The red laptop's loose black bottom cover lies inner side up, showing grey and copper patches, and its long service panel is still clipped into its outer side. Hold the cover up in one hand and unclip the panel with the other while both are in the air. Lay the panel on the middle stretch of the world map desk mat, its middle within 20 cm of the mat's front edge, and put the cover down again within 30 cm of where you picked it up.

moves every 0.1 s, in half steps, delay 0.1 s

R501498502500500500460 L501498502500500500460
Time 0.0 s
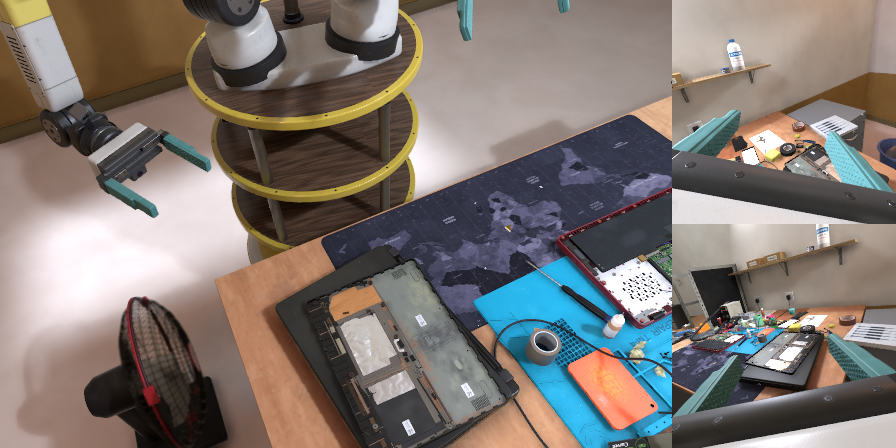C549 R427637388582513444444497417110e383544445 L552584402483517403410536523110e526512519

R504498501497500503460 L496508499502502499460
R510496499494498506460 L488520496506506498460
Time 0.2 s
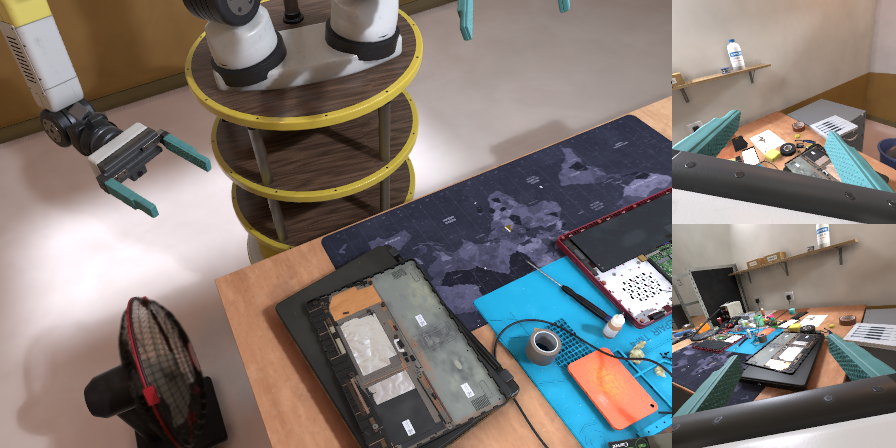C549 R428637388582513444444497417110e383544445 L551585402482517403410536523110e526512519

R520496495487496511500 L478542486513510495500
R528494490478496516460 L465564478521514493500
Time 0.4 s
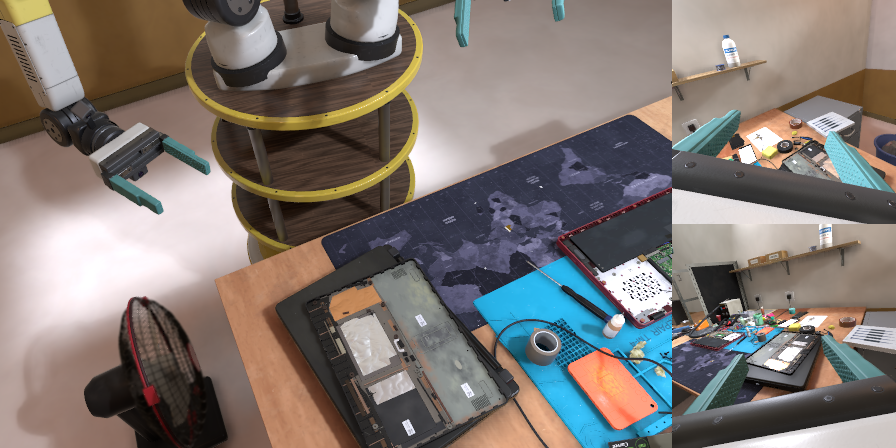C549 R429637388582513445445493417085e384543445 L550588401480520404411537526110e527512518

R536492487474494522466 L457582473526518491460
R540492486473494524500 L452588472528522490460
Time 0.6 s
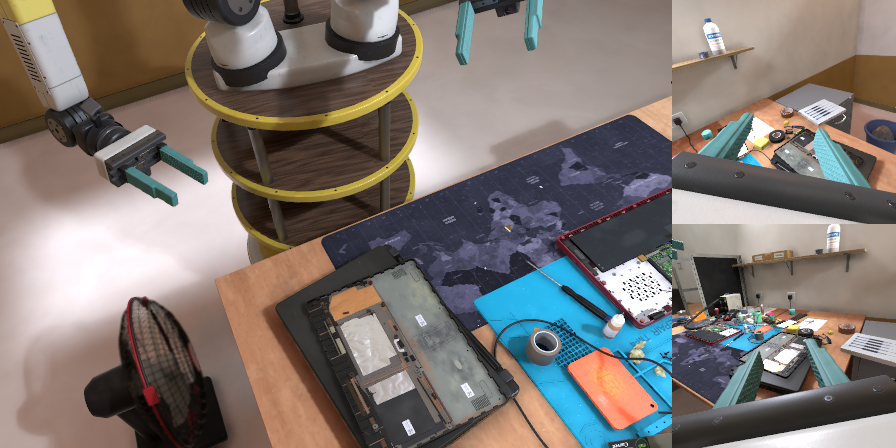C549 R432636386582514445447481417046e385542445 L545596398475529408414537535070e530512514

R540494486471494525500 L452590472528522490460
R540498486471494525500 L452590472530522489460
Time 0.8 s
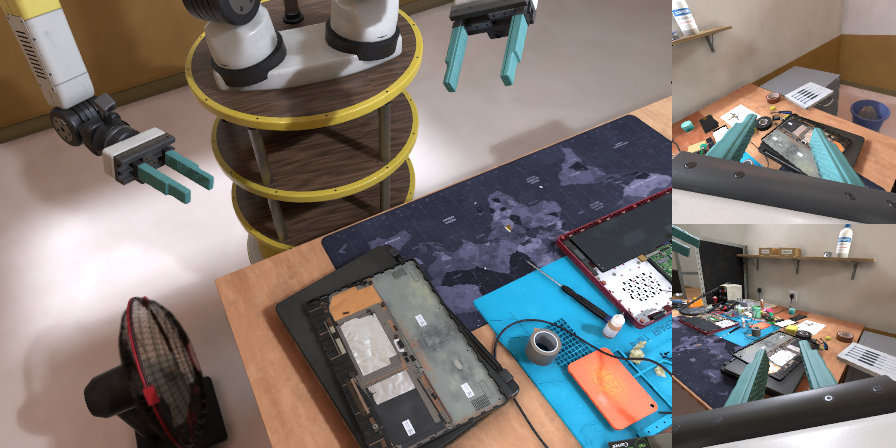C549 R437636384582516445452467419040e388541445 L540606394469540414419535546070e533513508

R540502486473494524500 L450590473530522488460
R540504486472494523500 L453590474528522488473
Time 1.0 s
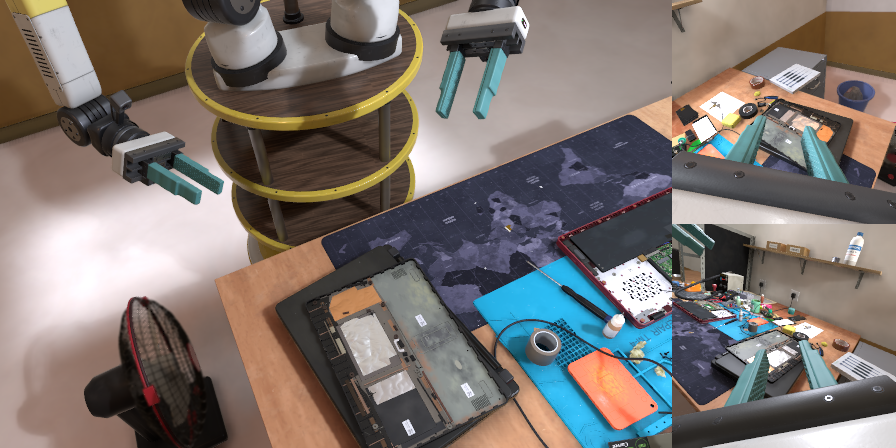C549 R441636383582518445457454422040e390540444 L535616391464551422424533557037e536515500

R540508486470494523500 L453588474528520490500
R540514486471494525500 L453588474530520489500
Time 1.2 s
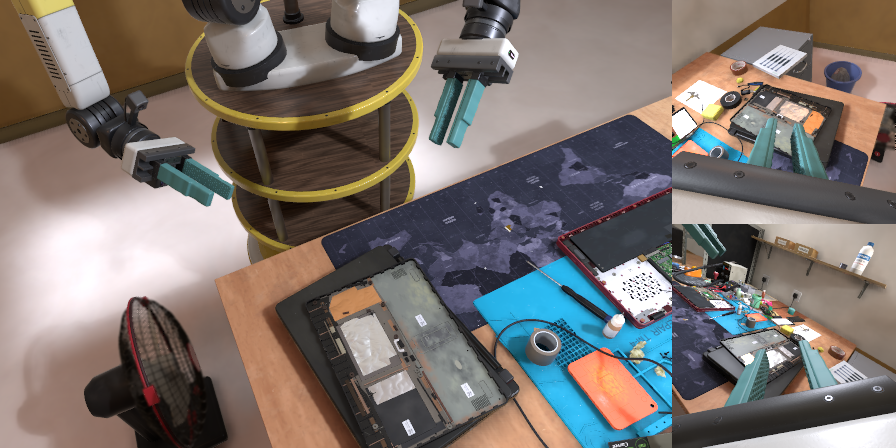C549 R445637381582519445464442427040e392539443 L529626388460560431431529566020e539517492

R538520487471494525500 L453588474530522489500
R540524486473492524500 L455586475528522490500
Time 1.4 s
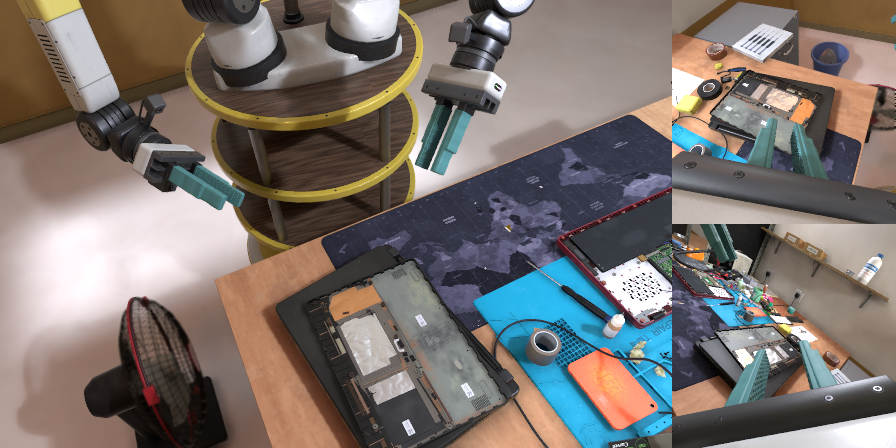C549 R450639379581520445472431433040e394540441 L524636385457569442438524574020e540521482

R540530486473492524500 L456584477526520489500
R537538485471494525500 L457580479524518490500
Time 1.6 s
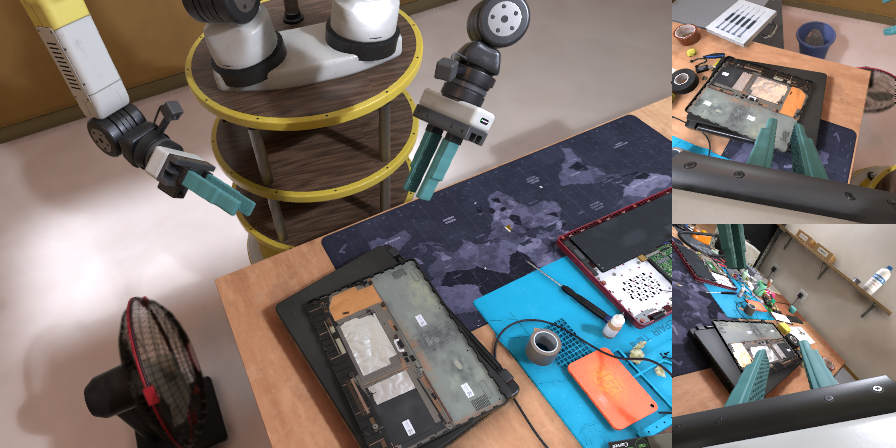C549 R454642377581522445480422440040e395541438 L519646382455576453445518582020e540525472

R537544485471494525500 L461576480523516492500
R540546486471494525500 L464572481521514493500
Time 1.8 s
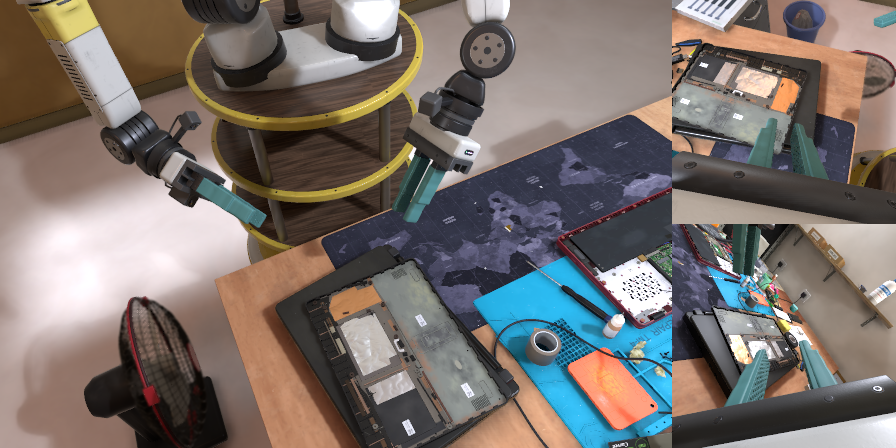C549 R458646375580523444489415449040e397544434 L514654379455582464451512586020e538530462

R540546486472494523500 L464566483519514493500
R536544487474494522500 L467560484515512495500
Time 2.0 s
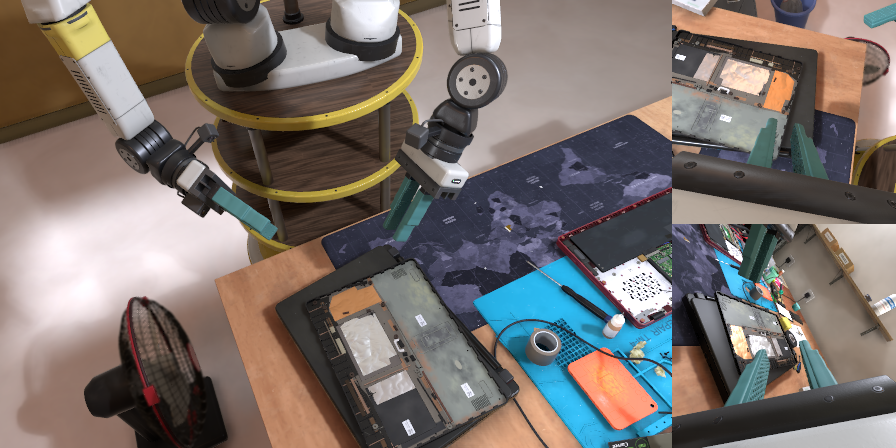C549 R463652374579524444498409459040e398548430 L510662377456585473456506590020e534535453

R528536490478496521500 L472556487511508494500
R521524495484498514500 L473552490507504495500
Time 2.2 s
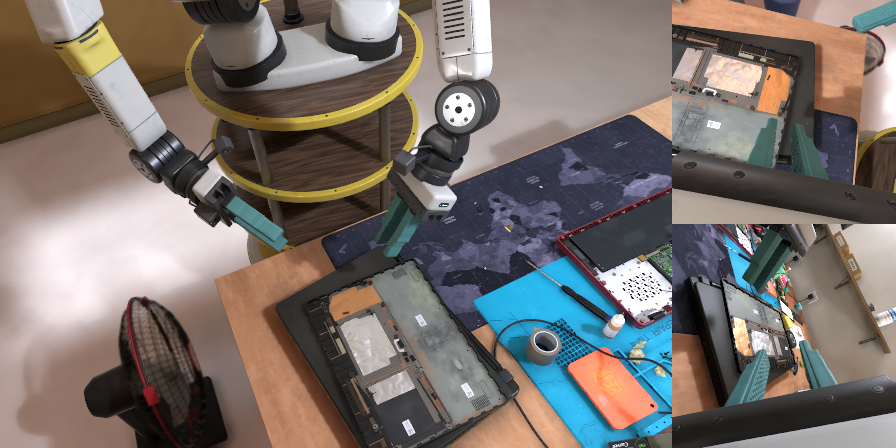C549 R466657372578525443506406468040e400553425 L507669375456588479460502592020e530540446

R512512498492498507500 L476542493504502499500
L483534493500502500500
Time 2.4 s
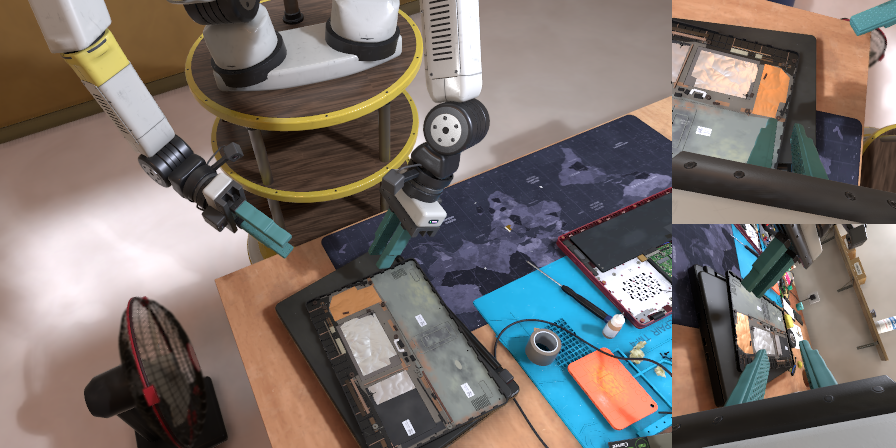C549 R468659371578525442511404473040e402555422 L504675373457589482461500592020e527545442

L490520497
hold
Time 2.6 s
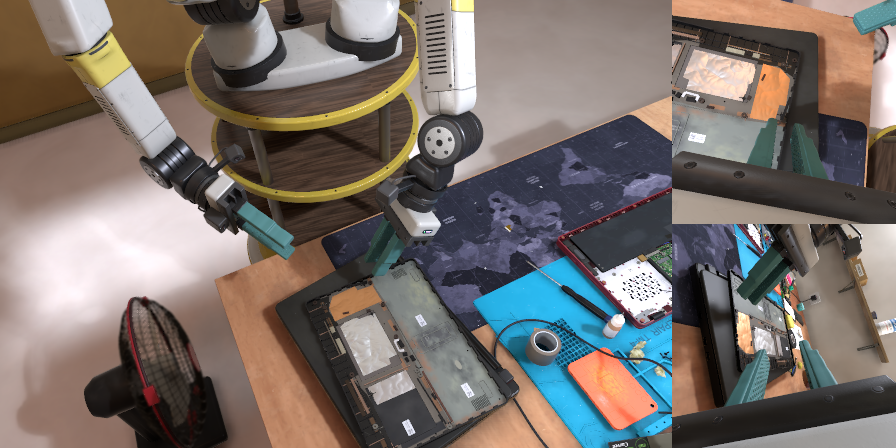C549 R469659371578525443511404473040e402556422 L502678373457589483462500593020e526548439

hold
L500498500
hold
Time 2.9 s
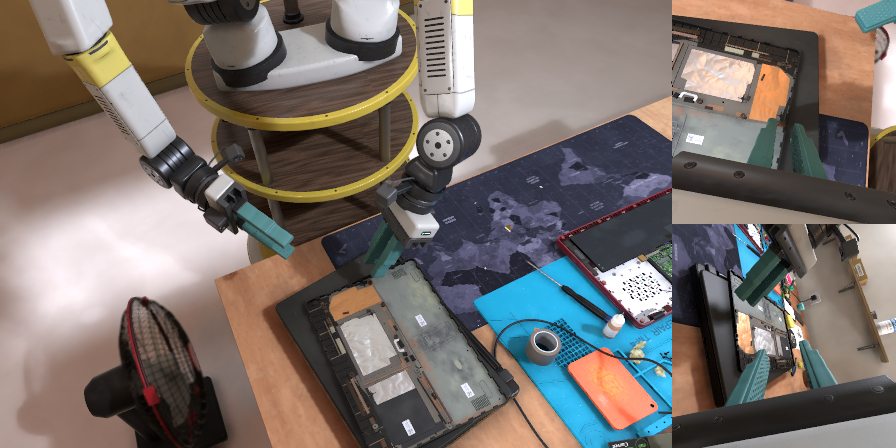C549 R468659371578525443511404473040e402555422 L502679372457589482462500593020e526548438

hold
R501496502
hold
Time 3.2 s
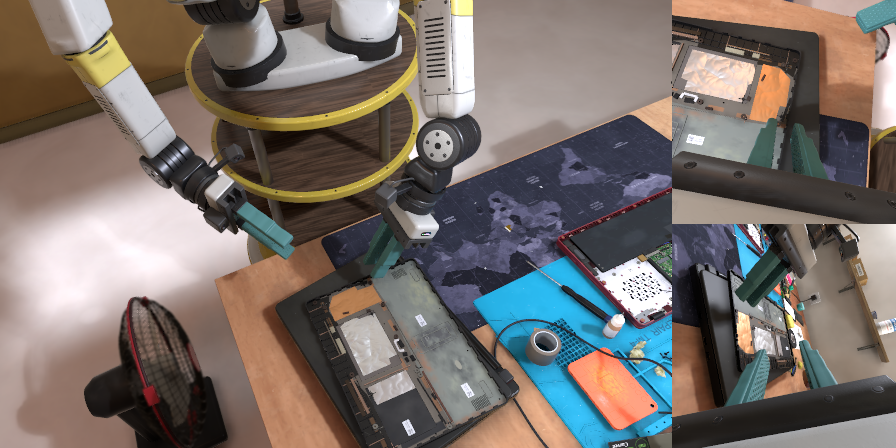C549 R468659371578525443511404473040e402555422 L502679372457589482462500593020e526548438

R501498504
hold
hold
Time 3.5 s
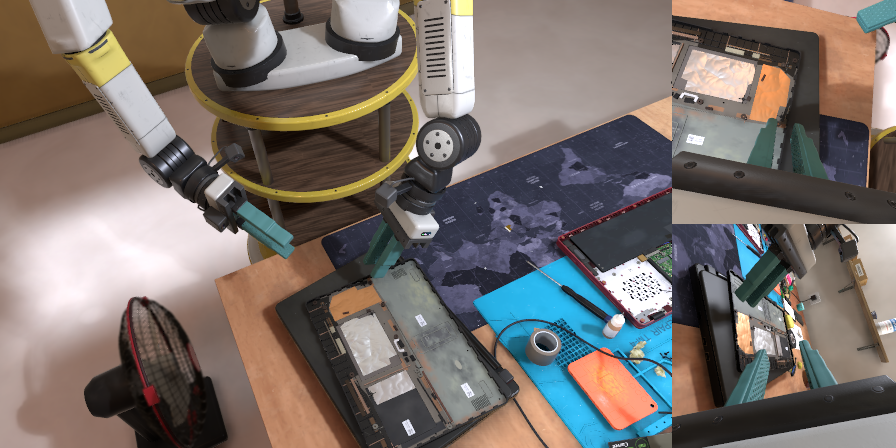C549 R468659371578525443511404473040e402555422 L502679372457589482462500592020e526548438

hold
L499502504
L500504506
L500506506
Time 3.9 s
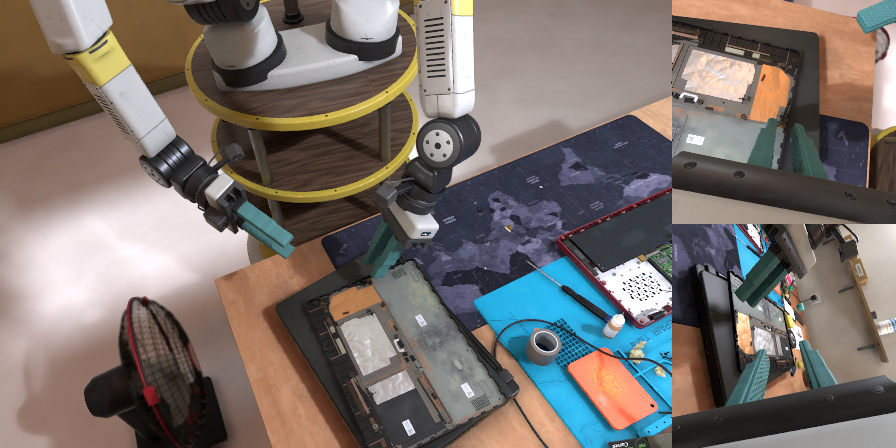C549 R468659371578525443511404473040e402555422 L502679372457589482462500592020e526548438

L498506507
L498506507
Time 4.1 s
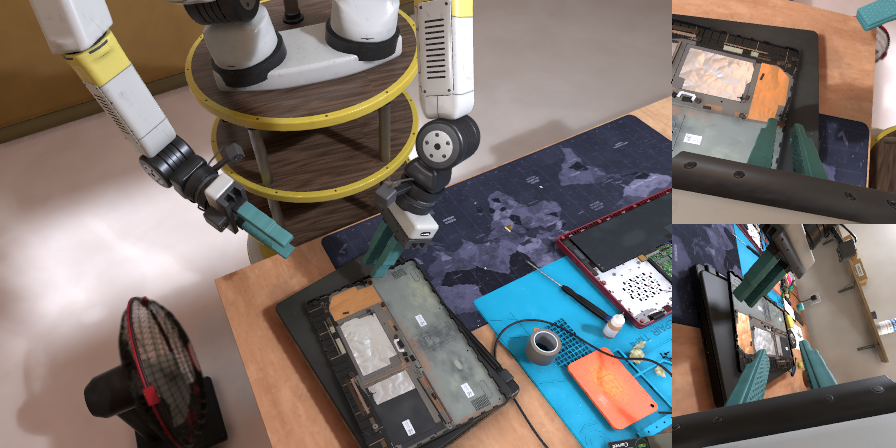C549 R468659371578525443511404473040e402555422 L502680373457589482462500592020e527549438

L500506506
L501508504
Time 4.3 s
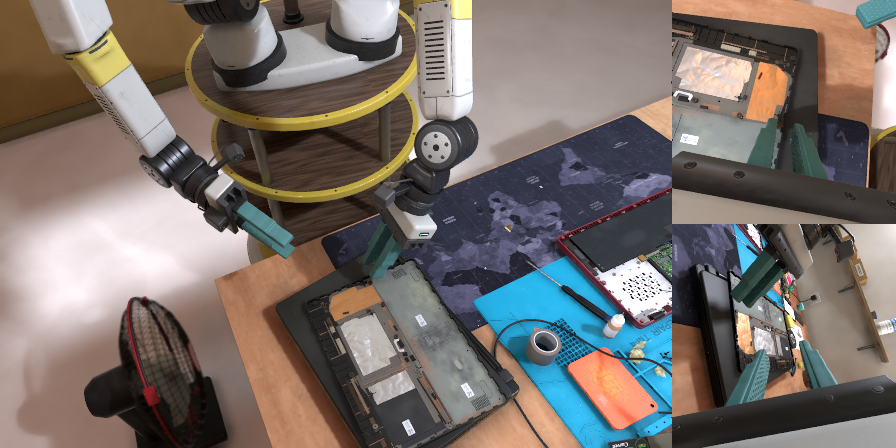C549 R468659371578525443511404473040e402555422 L502680373457589482462500593020e527549438

L501510502
L501510502
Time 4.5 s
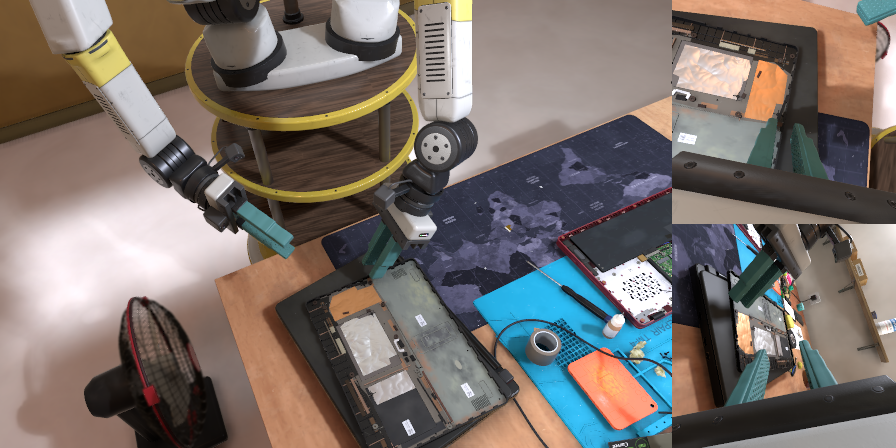C549 R468659371578525443511404473040e402555422 L502681374457589482462500593020e527549438

L501508502
L501508502
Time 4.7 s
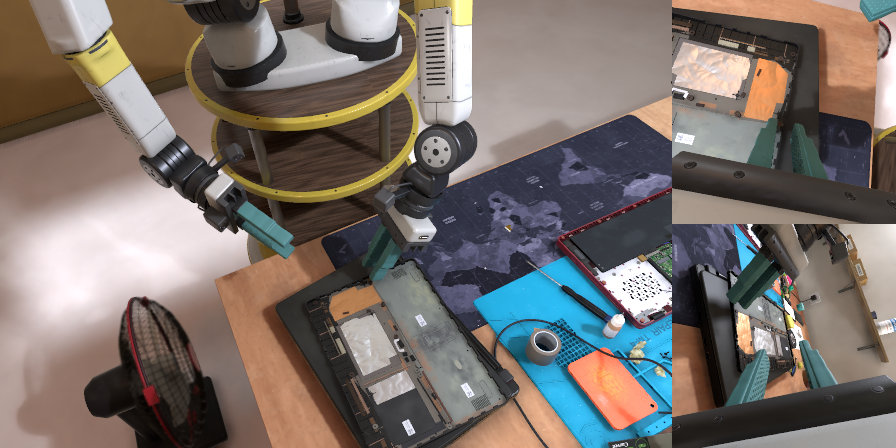C549 R468659371578525443511404473040e402555422 L502683374457589482462500593020e528550437

L501508502
L501508502
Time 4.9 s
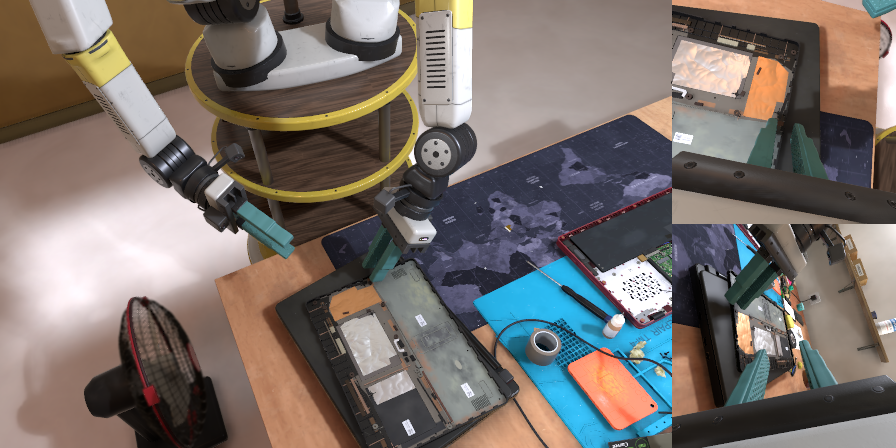C549 R468659371578525443511404473040e402555422 L502684374457589482462500593020e528551437

L499510503
L501498502
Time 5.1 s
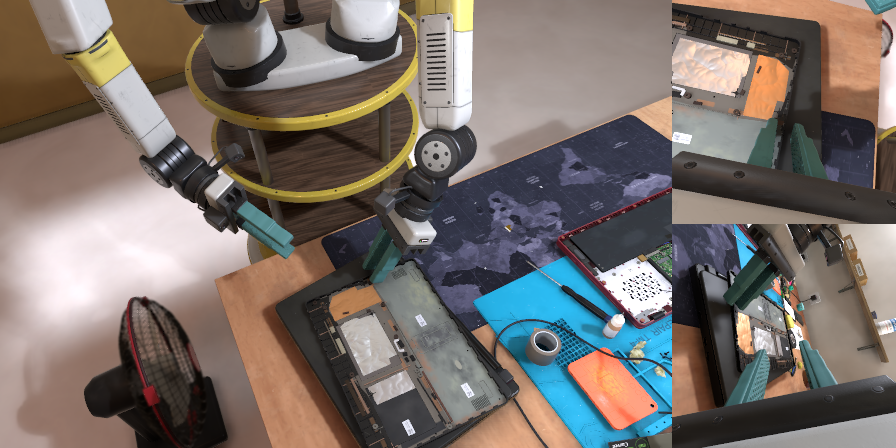C549 R468659371578525443511404473040e402555422 L502684374457589482462500593020e528552436

hold
hold
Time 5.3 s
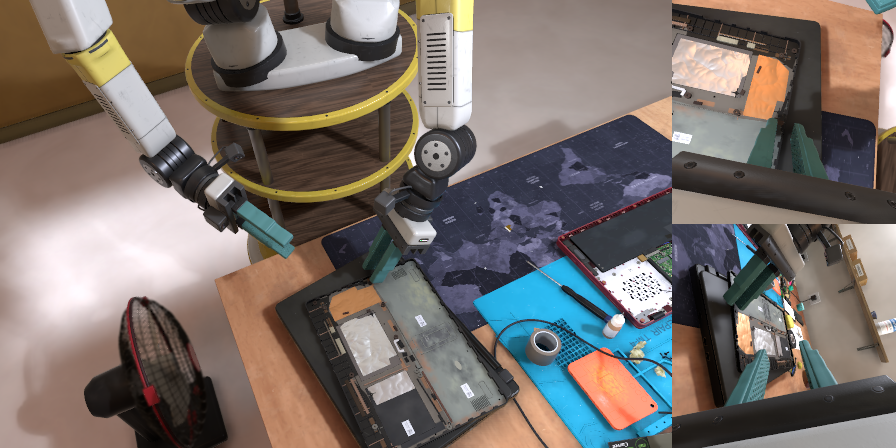C549 R468659371578525443511404473040e402555422 L502684374457589482462500593020e528551436

hold
hold
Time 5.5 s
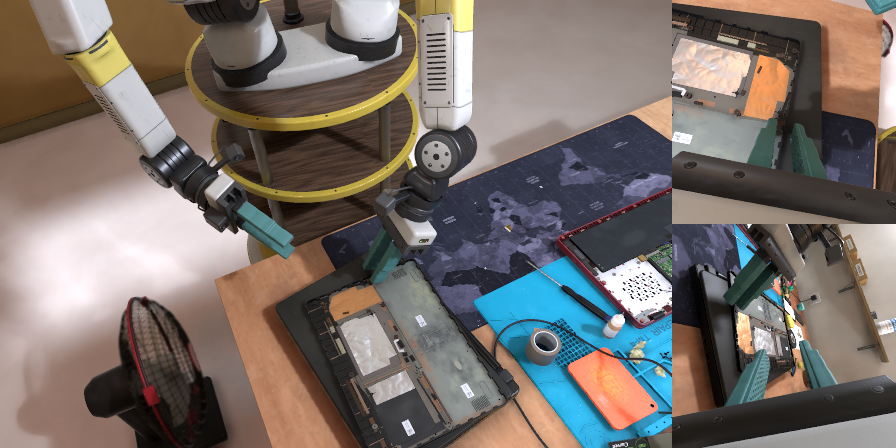C549 R468659371578525443511404473040e402555422 L502684373457589482462500592020e528552436

hold
L499500503500500500480
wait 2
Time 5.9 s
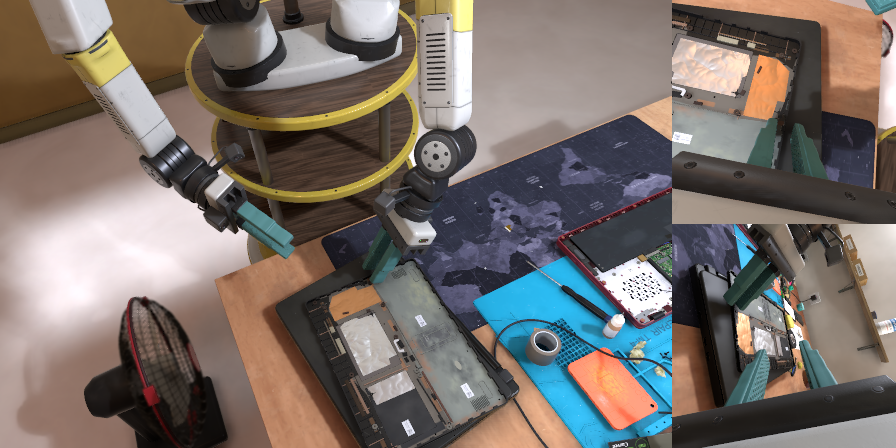C549 R468659371578525443511404473040e402555422 L502684374457589482462500592020e528551436

L501500504
hold
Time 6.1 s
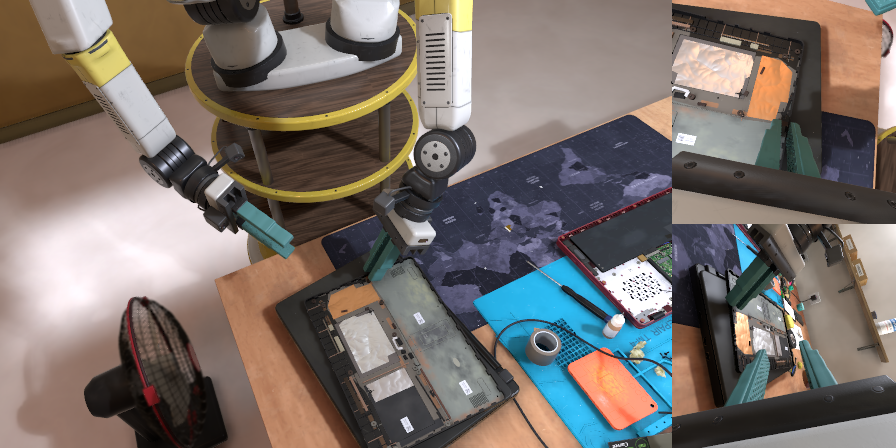C549 R468659371578525443511404473040e402555422 L501684374457589482462500593003e528551436

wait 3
R503500501 L501492502503500501500
R504500501 L501482502507500502500
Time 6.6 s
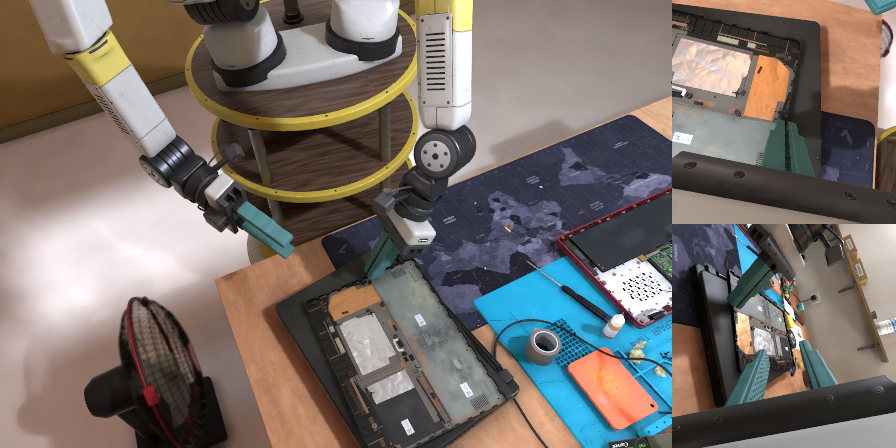C549 R468659371578525443511404473040e402555422 L502684374457589482462500593003e528551436

R508502497 L502466499510500505500
R511506494499500498500 L503454497515500507500
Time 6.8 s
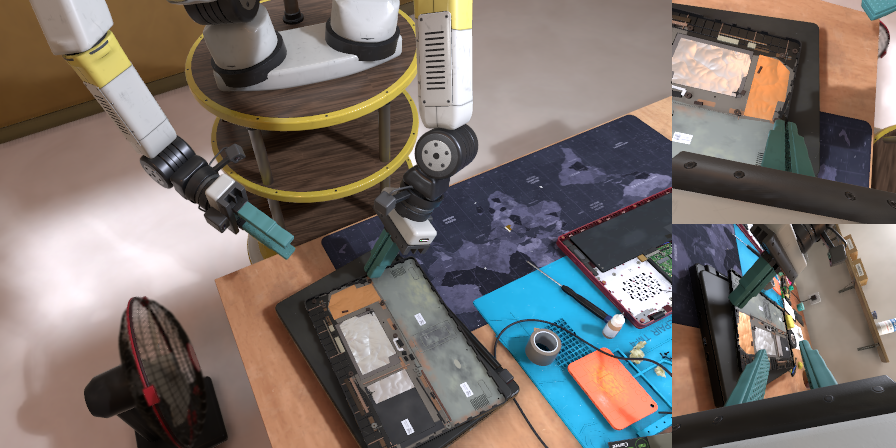C549 R469659371578525443511404473040e403555422 L501683374456589485462497592003e527551436

R513508493 L503444497520500508500
R513508495 L503440497522500507500
